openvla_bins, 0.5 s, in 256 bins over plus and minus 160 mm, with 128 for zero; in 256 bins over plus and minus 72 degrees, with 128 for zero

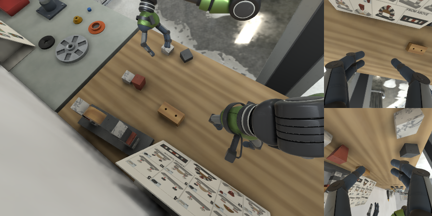R -11 -251 813, 38 78 50, 82 -54 22, 58, tips 0 -38 146, 12 37 147, -12 37 147. L 187 66 505, 19 31 93, -86 -41 32, 60, tips 0 39 145, 12 -38 146, -12 -38 147. Base. Camera 739, -13 -41 -91

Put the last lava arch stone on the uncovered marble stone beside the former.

198 118 147 127 140 135 117 128 128 128 128 128 128 128 128 128 128 128 128 128 128 128 121 128 128 128 128 128 128 128 128 128 128 128 128
